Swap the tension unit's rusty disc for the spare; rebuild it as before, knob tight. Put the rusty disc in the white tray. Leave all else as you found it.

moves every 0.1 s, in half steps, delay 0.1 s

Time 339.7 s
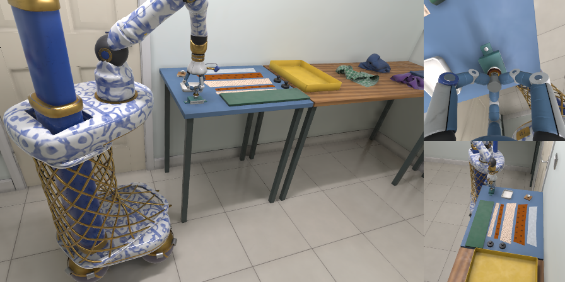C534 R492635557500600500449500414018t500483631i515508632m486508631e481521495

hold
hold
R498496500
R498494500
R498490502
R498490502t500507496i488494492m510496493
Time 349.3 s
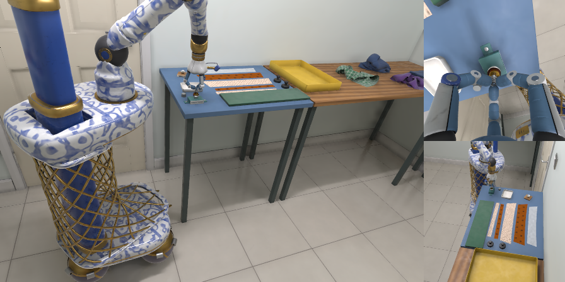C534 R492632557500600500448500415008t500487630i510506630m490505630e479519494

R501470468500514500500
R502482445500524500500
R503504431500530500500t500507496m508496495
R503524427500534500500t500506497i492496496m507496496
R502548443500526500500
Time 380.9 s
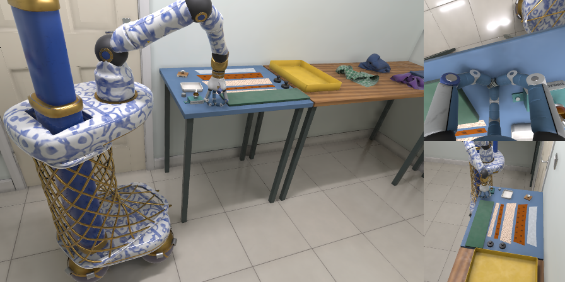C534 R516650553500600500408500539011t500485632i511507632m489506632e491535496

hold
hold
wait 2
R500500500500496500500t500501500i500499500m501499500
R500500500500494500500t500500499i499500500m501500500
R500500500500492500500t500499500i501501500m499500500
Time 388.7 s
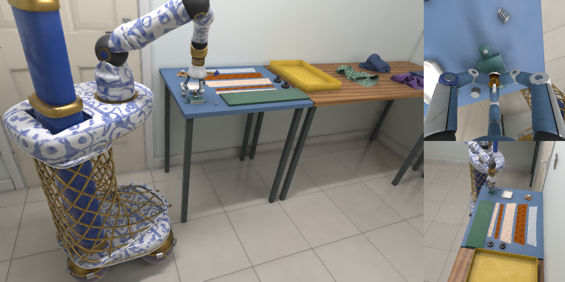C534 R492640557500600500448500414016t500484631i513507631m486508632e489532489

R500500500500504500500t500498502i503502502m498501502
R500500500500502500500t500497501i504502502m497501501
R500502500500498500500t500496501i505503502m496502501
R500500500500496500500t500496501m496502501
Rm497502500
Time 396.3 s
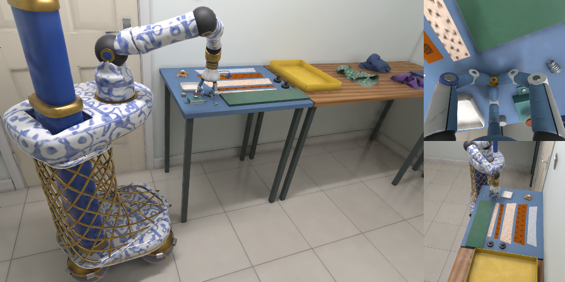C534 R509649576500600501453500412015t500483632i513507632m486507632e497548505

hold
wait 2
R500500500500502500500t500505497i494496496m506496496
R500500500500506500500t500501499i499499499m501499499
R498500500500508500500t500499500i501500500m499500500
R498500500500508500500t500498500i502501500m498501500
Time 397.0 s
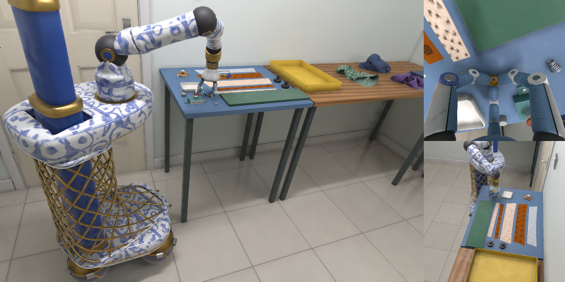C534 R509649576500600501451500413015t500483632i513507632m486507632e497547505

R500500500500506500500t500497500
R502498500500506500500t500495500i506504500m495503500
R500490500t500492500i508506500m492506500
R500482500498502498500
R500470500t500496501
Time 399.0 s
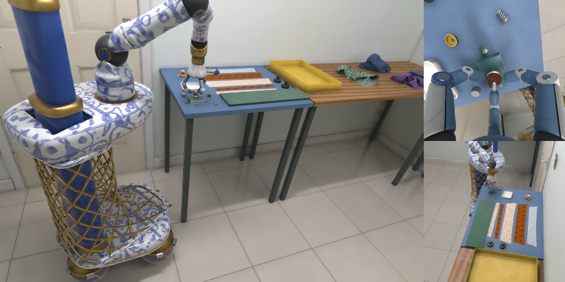C534 R492640557500600500448500415037t500474633i523513632m477513632e489531490

R500504500
R500502500
hold
hold
Rt500504500i498499501m502499501
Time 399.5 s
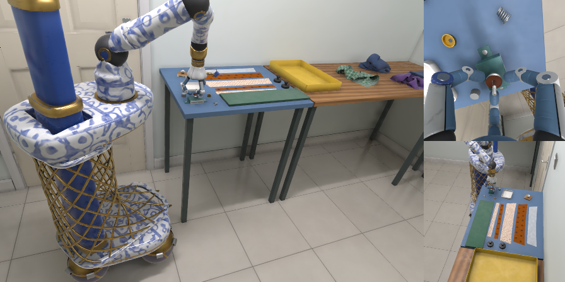C534 R492641557500600500448500415037t500474633i523513632m477513632e489531490

Rt500506500i496498501m504498501
Rt500506500i496498500m504498500
Rt500504500i495497500m505497500
Rt500503500i495497500m505497500
Rt500503500i495497500
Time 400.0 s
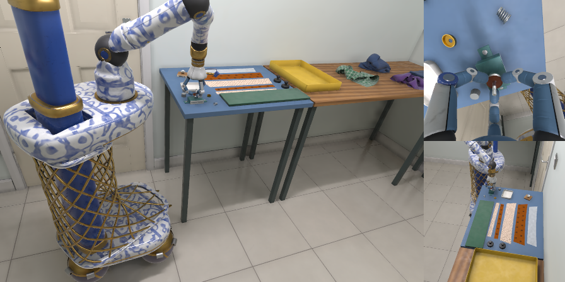C534 R492641557500600500448500415024t500480633i517510633m482510633e489531490

Rt500499499i499499499m501499499
Rt500501498i497498497m503498497
Ri496497496m505497496
Rt500503498i495497497
Rt500503499i496498499m504498499
Rm503498499
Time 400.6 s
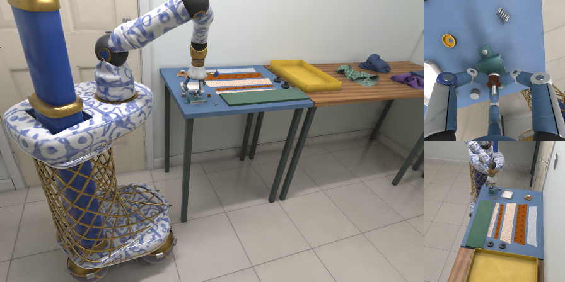C534 R492641557500600500448500415021t500481632i516509632m484509631e489531490

hold
hold
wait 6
R500498500
R500492500
R500486500
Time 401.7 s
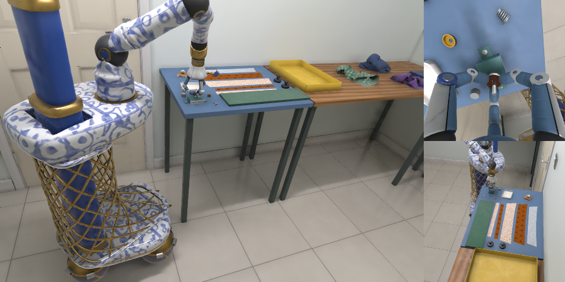C534 R492640557500600500448500415021t500481632i515509632m484509632e488531490

R500482500
R500476500
R500468500i497497498m504497498e491490487
R498456504
R497448510
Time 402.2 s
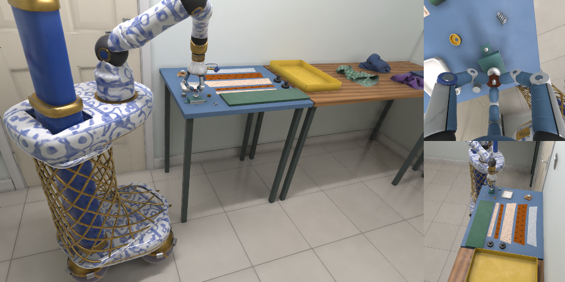C534 R492633557500600500448500415021t500481632i516508633m484509632e486528488

R492452539500506500500
R487464570500514500500
R482480598500518502500
R479494611500520502500
R478508615500522500500
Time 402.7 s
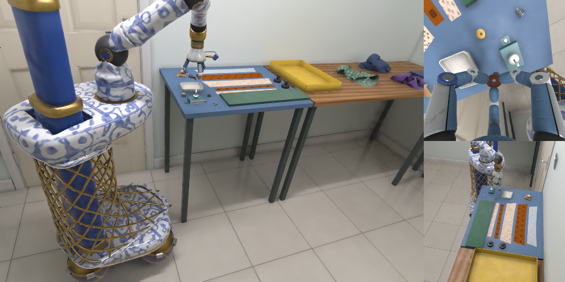C534 R489625576499600500438499421021t500481632i516508633m484509633e486527502

R477520611500520498500
R482542594502516498500e507546588
R487558568502512498500
R494560535502508500500
R497552512
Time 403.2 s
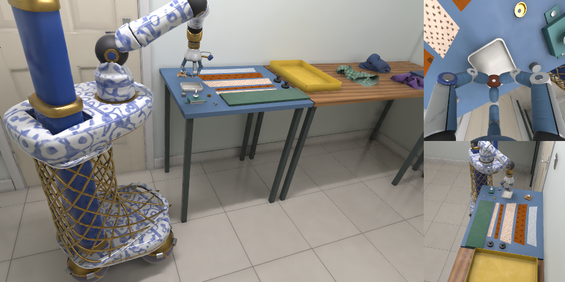C534 R484636597500600499428499430021t500481632i516508633m484509633e487538523

R500540502
R500526500
R500514500
hold
hold
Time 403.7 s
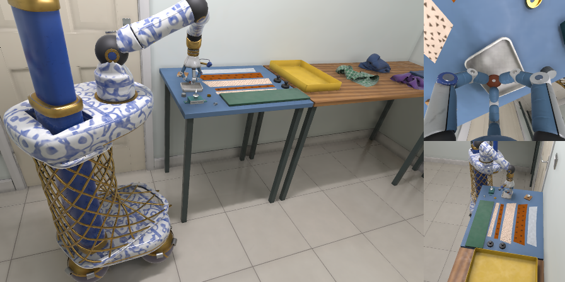C534 R484642597500600500428499430021t500481632i516508633m484509633e488541525

hold
R500500498
R500506496
R500510496
R500512498
R500512500
R500512500
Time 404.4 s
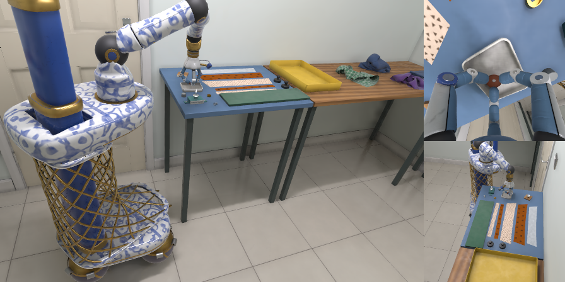C534 R484644596500600500428500430021t500481632i516508633m484509633e488542525

R500510500
R500510500
R500512500
R500512500
R500510500
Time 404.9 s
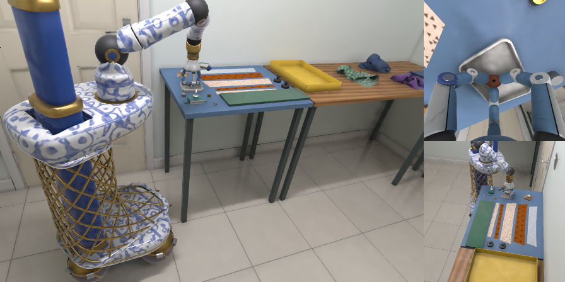C534 R484648596500600500428499430021t500481632i516508633m484509633e489544526

R500508500
R500506500
hold
hold
R500500500500498500500t500501500i498499499m502498499
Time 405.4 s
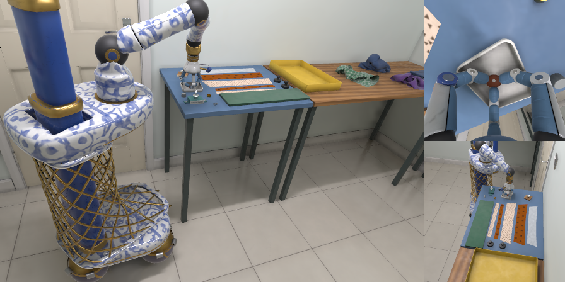C534 R484649597500600500428500430021t500481632i516508633m484509632e489544527

R500500500500494500500t500501500i499500500m501500500
R500498500t500499500i501500500m499501500
R500494500t500498500i502501500m498501500
R500486500502500498500t500497500i503501500m497501500
R500480500t500494500i506504500m495503500
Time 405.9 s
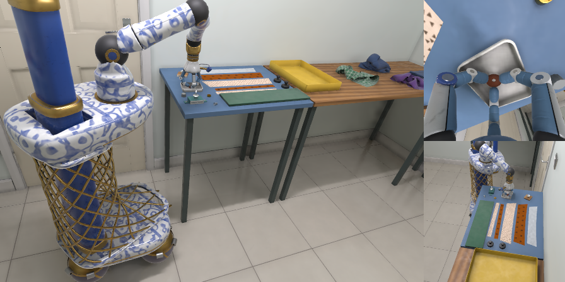C534 R484648597500600500430500429025t500479633i517509633m482509633e489543526

R500472500500500500500t500492500i508506500m492505500
R498462502
R495446511e493482493
R491438525500496500500
R482446556500492500500
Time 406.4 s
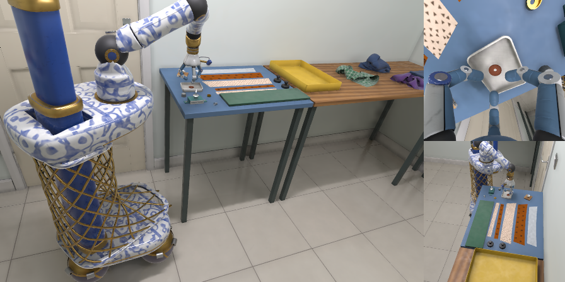C534 R483636599500600500431501428042t500471633i525515633m474514633e487539525

R471462585500488500500
R462482604500486500500
R461494609500486500500
R462500604500486500500
R466500598500488498500
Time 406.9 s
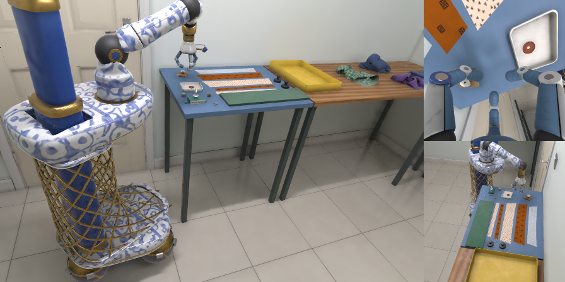C534 R474631624500600500440499420043t500471633i525515633m474514633e478546545

R472502581502490498500
R478504565502492500500
R487508546502494500500
R489508533502496498500
R492508521
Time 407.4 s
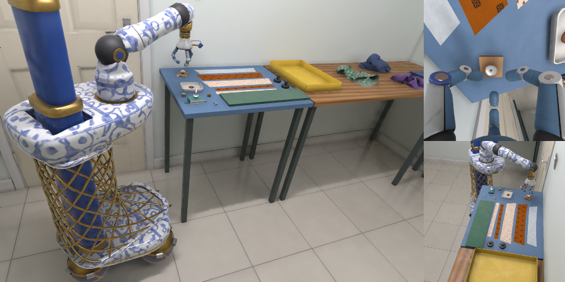C534 R469633640500600500445500416043t500471633i525515633m474514633e468555559

R497508510502498500500
R498506504
R500502500
hold
hold
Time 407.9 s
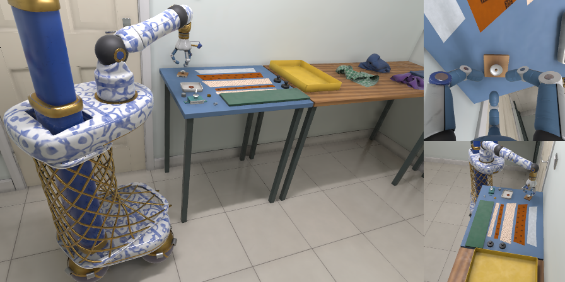C534 R468634641500600500446500416043t500471633i525515633m474514633e468557560

R502514498
R501530494e512518499
R501538494
R500536496
R500528498
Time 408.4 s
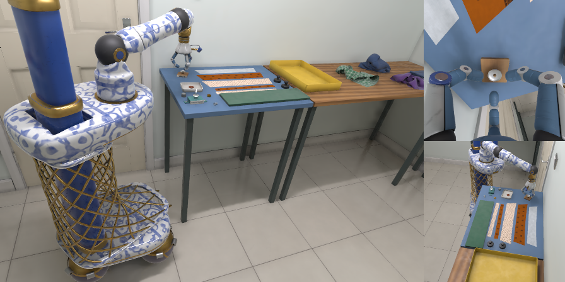C534 R469641640500600500446500416043t500471633i525515633m474514633e469560560

R500520500
R500514500
R500508500
R500504500
hold
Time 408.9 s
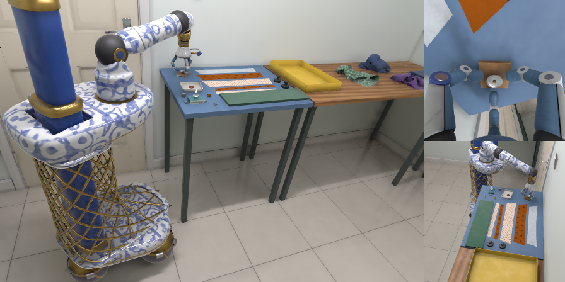C534 R469644640500600500446500416043t500471633i525515633m474514633e470562560

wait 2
Rt500506500i496497500m505498500
hold
Ri496497500
Rt500503500i495498500m505498500
Rt500503500i495498500m504497500
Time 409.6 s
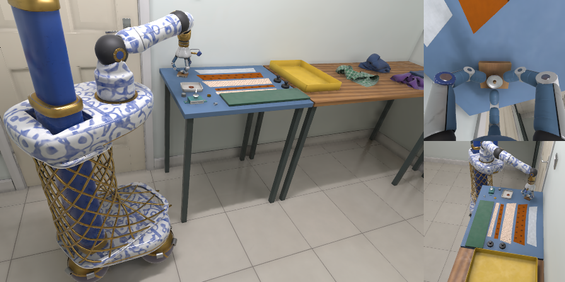C534 R469644640500600501446500416033t500476633i522512633m479512633e470562560

Ri495498500m504497500
Rt500503500i496497500m504497500
Rt500503500i496497500m505498500
Rt500504500i500500499m500501500
Rt500500499i498499498m502499498
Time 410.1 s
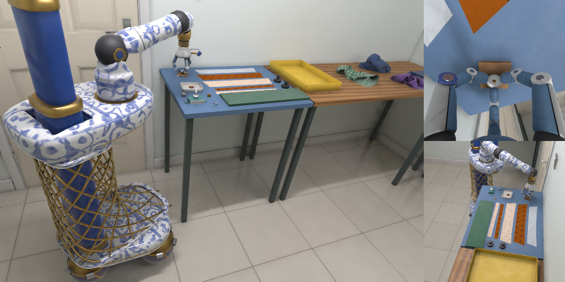C534 R469644640500600501446501416023t500480633i517509633m483509633e470562560

Rt500502498i495497497m505497497
Rm505496497
Rm505497498
hold
hold
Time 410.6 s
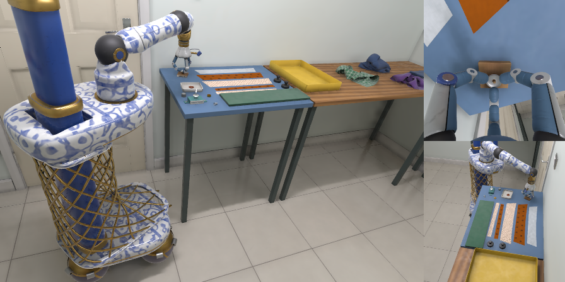C534 R469644640500600501446500416022t500480633i516509633m483509633e470562560

R500496500i495498497
R500492500
R500486500
R500482500
R500476498
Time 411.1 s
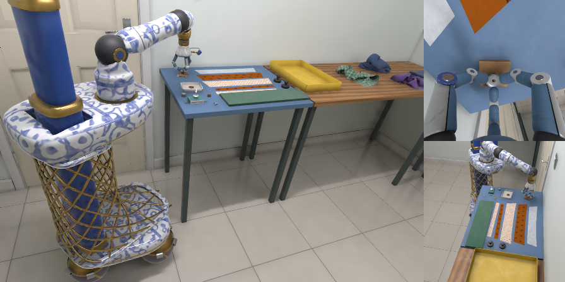C534 R469642640500600501446501416022t500480633i516509632m483509633e469560560

R500470496498500500500
R503458490
R508452477
R515452452
R521456428
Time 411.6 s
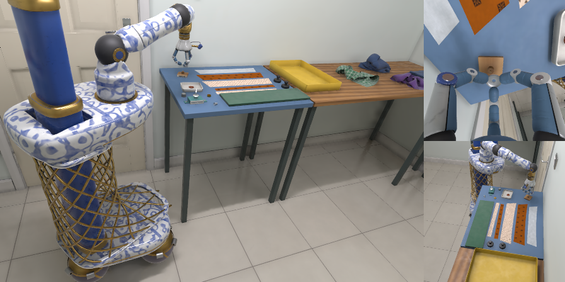C534 R470631635500600500446500416022t500480633i516509632m483509633e472552555

R526468405e551442414
R531482390500498500500e552446402
R534492380e546450397
R533498376498498502500e538454396
R533498376e527458395
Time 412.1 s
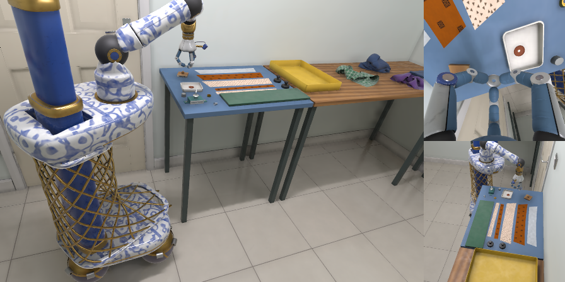C534 R478627607501600501447501415022t500480633i516509632m483509633e484537530

R535500376e519462393
R533500376e511464392
R533500376498498502500e505468395
R532500380e498472398
R531502388e492478406
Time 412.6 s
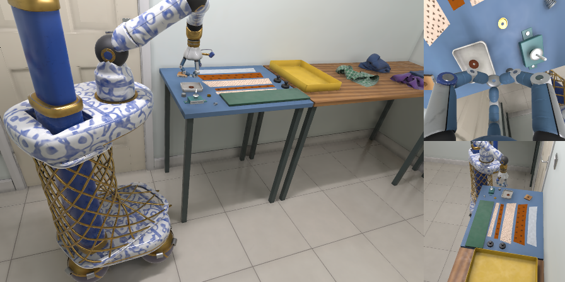C534 R487627575500600501448501415022t500480633i516509632m483509633e486528502

R527504407e490486423
R520508426498498500500i496498498m506498496e492492441
R513514448
R509516467
R506516483
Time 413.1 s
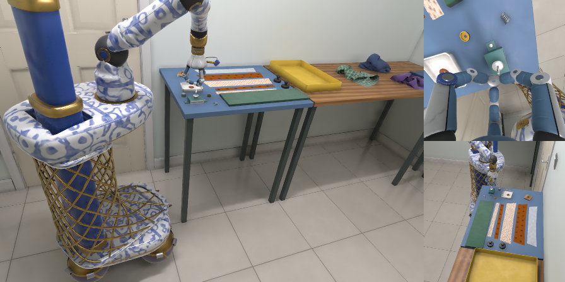C534 R492629558500600500449501414022t500480633i516509633m484509633e484526487

R503514492
hold
R500502500
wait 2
R500502500
R500506500
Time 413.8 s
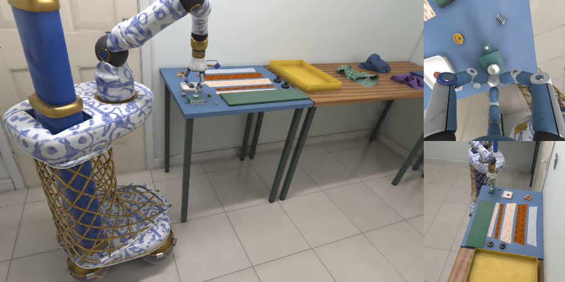C534 R492631557500600500449500414022t500480633i516509633m484509632e485527487

R500510502
R500508500
R500506500
R500506500
R500508500
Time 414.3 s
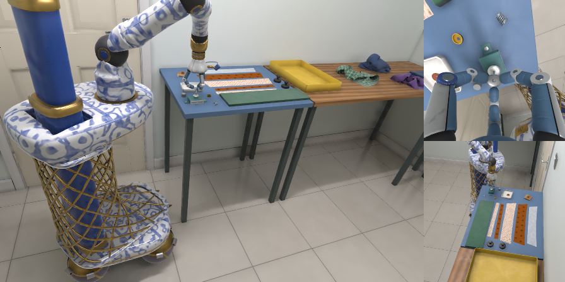C534 R492633557500600500449500414022t500480633i516509633m484509632e486528488

R500508500
R500510500
R500512500
R500512500
R500512500
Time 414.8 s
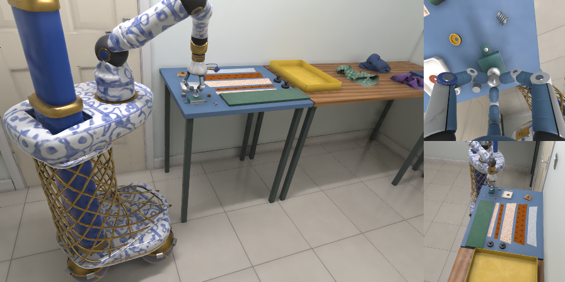C534 R492636557500600500449500414022t500480633i516509633m484509632e487529489

R500512500
R500510500
R500510500
R500512500
R500512500t500503498i495499498m505497497
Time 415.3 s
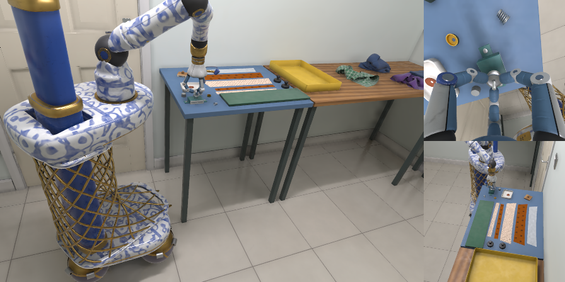C534 R492639557500600500449500414022t500480633i516509633m484509632e488530490

R500512500
R500510500
R500500500
hold
hold
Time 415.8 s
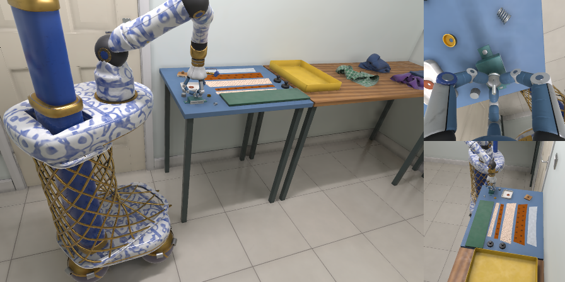C534 R492641557500600500449500414022t500480632i516509633m483509632e488531490

hold
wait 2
Ri496498498m505498497
R500500500500504500500t500501499i498499499m502499499
R500500500500506500500t500499500i500500501m500500501
R500500500500506500500i501501500m499501500
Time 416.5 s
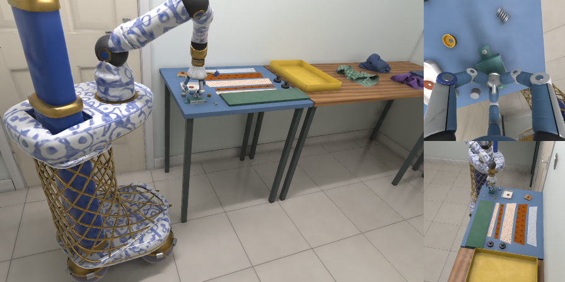C534 R492641557500600500447500415022t500480632i516509633m483508632e488531490

R500500500500508500500t500498500i502501500m498501500
R500500500500508500500t500497500i503502500m497502500
R500498500500506500500t500496500i504503500m496502500
R500492500500504500500t500498500m497502500
R500484500
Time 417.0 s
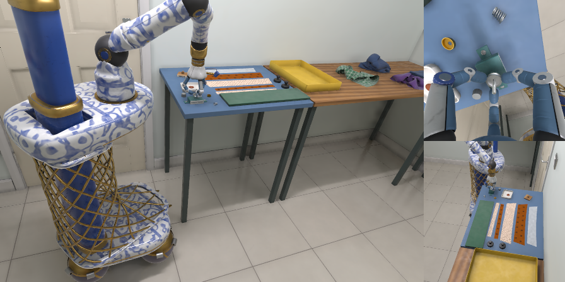C534 R492640557500600500442500418031t500476632i520512633m479511633e488530491

R500472500
R502462500500504500500i501500500m500501500
R512458499500520500500
R526460495500542500500
R539472492500564500500
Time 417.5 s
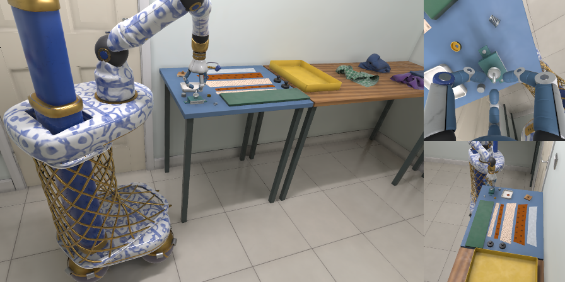C534 R495631557500600500431500428033t500476632i521512633m479512633e484525488

R549484491500580500500
R554496492500586500500e497496508
R556500492500588498500e501500510
R555508490500586498500
R553516490500584498500
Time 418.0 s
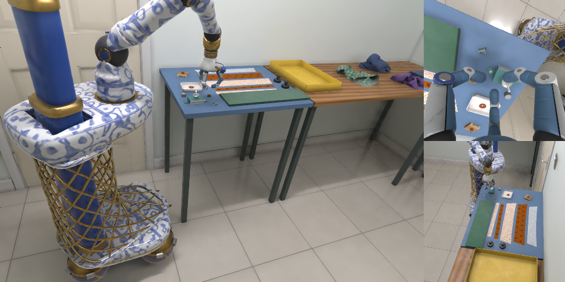C534 R509630554500600500400500496033t500476632i521512633m479512633e483523491

R545532491500572500500
R536544494500558498500
R520546496500534498500
R508542499500514498500
R502532500500504500500
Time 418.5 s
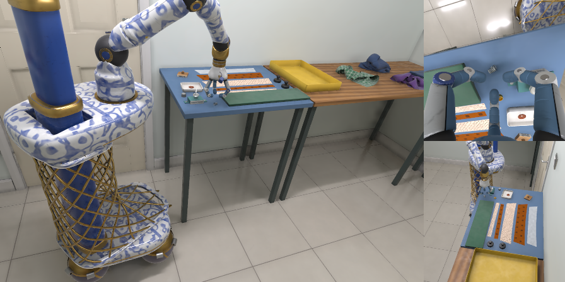C534 R516640553500600499408500538033t500476632i521512633m479512633e487528496

R500524500
hold
hold
R500500500
hold
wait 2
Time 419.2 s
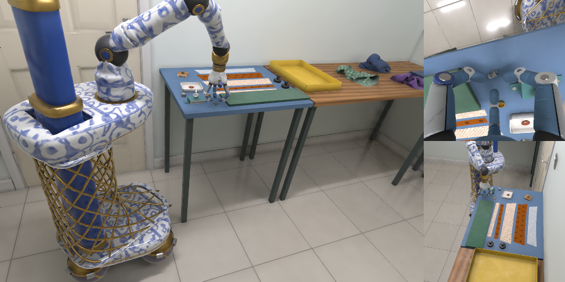C534 R516643553500600499408500539033t500476632i521512633m479512633e488530496

R500512498
R500526498502500498500
R500528500
R500522500
R500516500
